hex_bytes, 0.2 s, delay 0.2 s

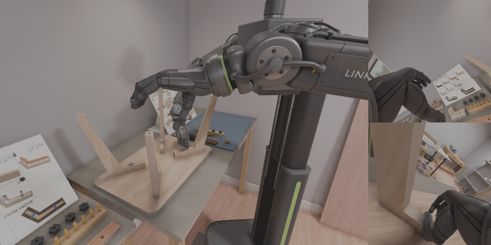R 1 536 920, 0 100 1, 34 0 -94, 10, tips 14 23 91, 15 53 92, 6 37 54, -8 34 49, -18 34 45. L -48 126 342, -51 85 12, 83 52 -20, 67, tips 12 1 105, 17 -79 106, 3 -79 105, -11 -79 102, -23 -80 90. Base. Camera 605, 0 39 92, 100 1 0

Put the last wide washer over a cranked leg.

7F77F3805800800800FFF8008008008008008008008008008008008008008008008008008008008008002BB800800800800800800800800800800800800800800800800800800
